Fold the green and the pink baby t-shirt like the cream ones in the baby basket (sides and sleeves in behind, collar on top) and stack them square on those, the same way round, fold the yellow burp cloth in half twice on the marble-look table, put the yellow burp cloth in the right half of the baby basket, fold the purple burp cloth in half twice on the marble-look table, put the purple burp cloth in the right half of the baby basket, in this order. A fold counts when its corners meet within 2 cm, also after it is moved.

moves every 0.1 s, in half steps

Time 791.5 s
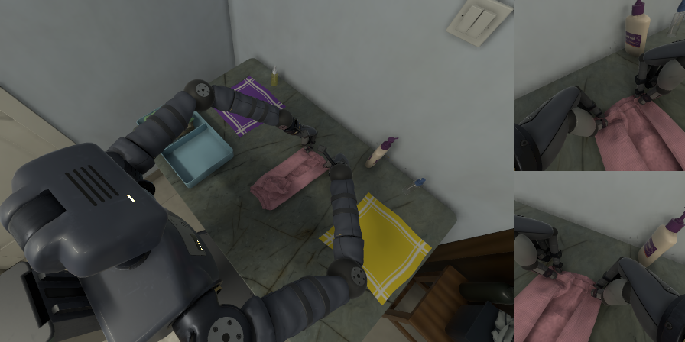C563 R570715362472593526575504566000t517540625i516553626m506543572r490540564l479539557e556660253 L554715381517593467417495444000t517462625i516447626m506456569r490460561l479460556e455632379

Rm500500497r500500497 Lm500500497r500500497l500500498
Rm500500497r500500497l500500498 Lm500500497l500500498
R500508500t500522491m500500497r500500497l500500498 L498508499m500500497r500499497l500500498
R498504499m500500497r500500497l500500498 L496506499m500500497l500499498
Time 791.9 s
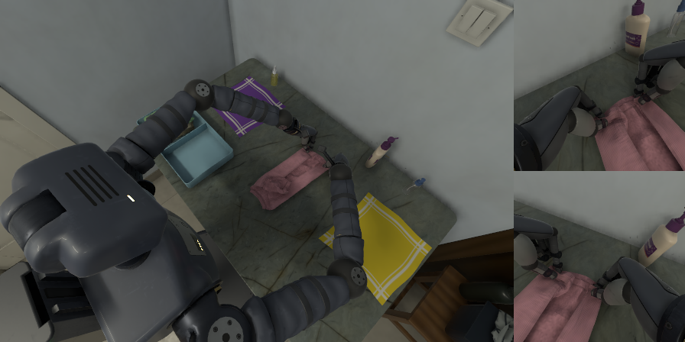C563 R570715362472593526575504566000t517541625i517554626m506544568r491540560l479540555e556660253 L554715381517593467417495444000t517462625i516447626m506456565r490460558l479460553e455632379

R498498499m500500497l500501498 L496500499e490502505
R500490497m500500497r500501497l500501498 L497492497500500500500m500499498r499499499l500499499e489502507
R498482496501500498500m500500497l500501498 L496484499501500498500l500499499e488496508
R497476497503500497500l500501498 L496476499503500497500m500499499r500499499e488486508
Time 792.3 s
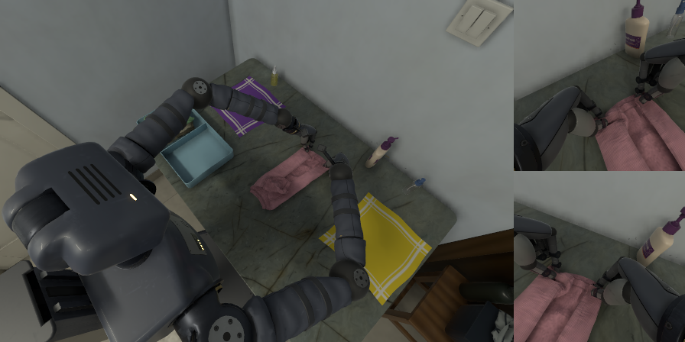C563 R570712361473593526575503566000t517541625i517554626m506544564r491541557l478541552e557659252 L553712381518593467417496444000t516462625i516447626m506455563r490459557l478459552e453632380

R495476496m500501498r499501499 L495474496r500499499e490482505
R495474496501500498500 L495476496501500496500r500498499
R498478496m500501499r499501499 L494480498
R498480499501500498500r500502499 L497478497501502498500e485498508
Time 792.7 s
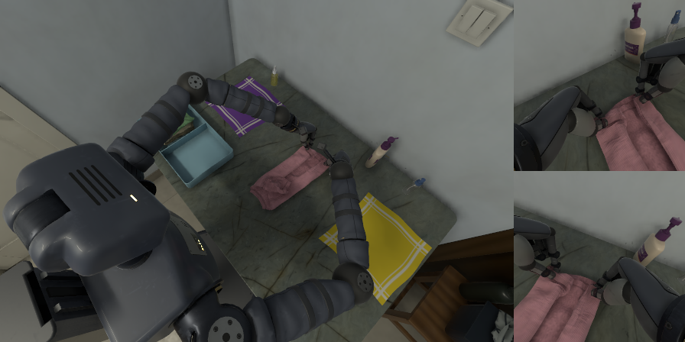C563 R569707360474593527575502566000t517541625i517554626m506545563r490542556l478542551e558658250 L552707381520593468417498444000t516462625i516447626m506455563r490457556l478458551e450628381

R497484497 L498484499
R497488497501500498500 L497490500
R498494499 L498494499
L500496500501500498500
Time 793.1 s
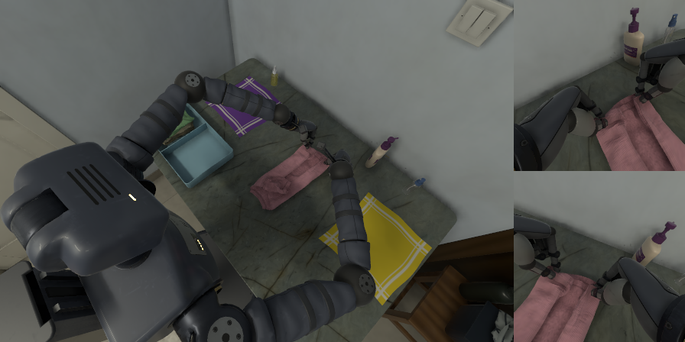C563 R569705360475593528575501566000t517541625i517554626m506545563r490543556l478542551e559657249 L552705380520593469417499444000t516462625i516447626m506455563r490457556l478458551e448628382

hold
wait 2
R500500500
R498496499 L500496497
R495490496 L495490496
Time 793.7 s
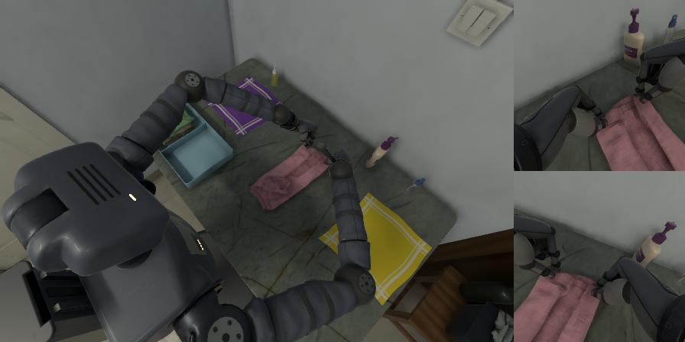C563 R569704360475593528575501566000t517541625i517554626m506545563r490543556l478542551e559656249 L552705380520593469417499444000t516462625i516447626m506455563r490457556l478458551e448627383

R492480494501500498500 L491480495501500498500
R489472491503498497500 L489472491501500496500
R485468487503498497500 L486466488
R480464486503498497500 L482464487503502497500
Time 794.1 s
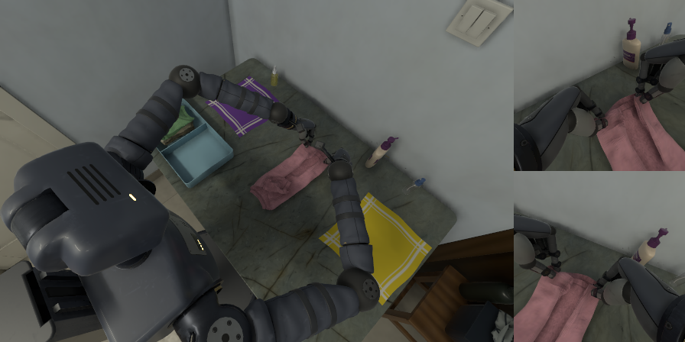C563 R566699358476593529575499566000t517541625i517554626m506545563r490543556l478542551e560655246 L550699379522593470417501444000t516462625i516447626m506455563r490457556l478458551e445623384

R479462485503498497500 L479462485503502497500e476466506
R476464482503498497500 L477464483501500496500
R474470481503498497500 L476468482501500496500
R474474481503498497500e508488478 L476474482503502497500
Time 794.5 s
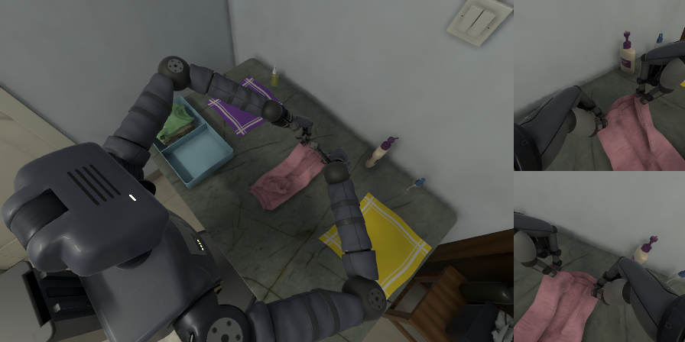C563 R561691354478593530574495567000t517541625i517554626m506545563r490543556l478542551e562653242 L545691375525592471417505445000t516462625i516447626m506455563r490457556l478458551e439617386

R474476481503498497500 L474476481503502497500
R473478480503498497500 L472478477503500497500
R470480477503498497500 L470478477501500496500
R467482474503500497500 L468480476501500496500
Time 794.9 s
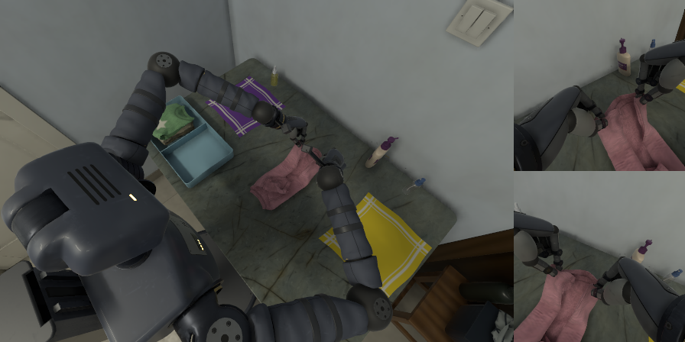C563 R555686350481593532573491568000t517541625i517554626m506545563r490543556l478542551e563651238 L539686371527592473417509445000t516462625i516447626m506455563r490457556l478458551e432616388

R464482475504500498500 L465484473503500497500
R465484473503500497500 L464486472503500497500e468496507
R465488473503500497500 L464488472503500497500
R465490473503500497500 L465490473503500497500
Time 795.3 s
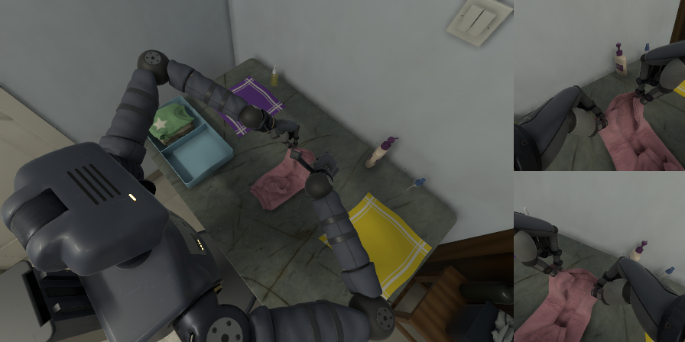C563 R548683344483592535573488568000t517541625i517554626m506545563r490543556l478542551e563652234 L531683365530592475417512445000t516462625i516447626m506455563r490457556l478458551e424616390

R464494472503500497500 L465494473
R464500475e502500486 L465500473501502498500
R465504473501500498500 L465504473503502497500
R465506473 L465508473
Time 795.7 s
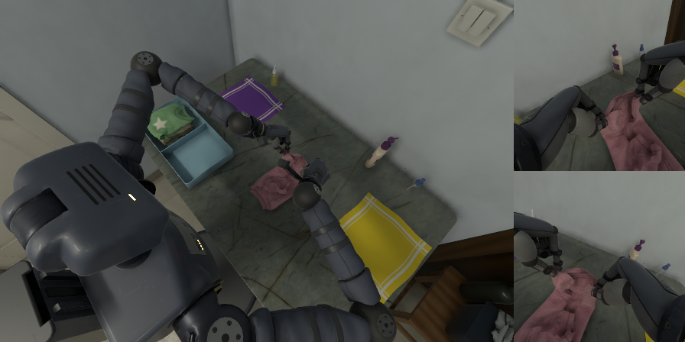C563 R540682338485592537573485567000t517541625i517554626m506545563r490543556l478542551e563652230 L523682359532592476417515446000t516462625i516447626m506455563r490457556l478458551e418618391

R464512475501498498500 L465512473500500497500
R465516473503498497500 L465516473500500497500e479516503
R465518473 L465518473501500498500e486514501
R467518474501500498500 L467518474501500498500
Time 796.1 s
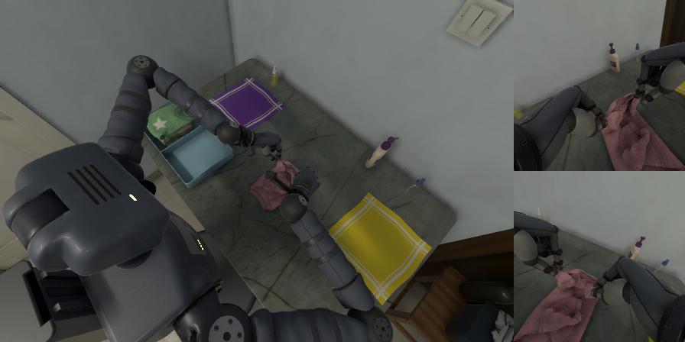C563 R532685332486592538572483568000t517541625i517554626m506545563r490543556l478542551e563656228 L516685353534591477418517446000t517462625i516447626m506455563r490457556l478458551e413622392

R468520476501500498500 L468520476501500498500
R468522476501500498500 L468522476501500498500
R470522477501500498500e495514493 L470522477501500498500
R471522478501500498500 L472522477501500498500
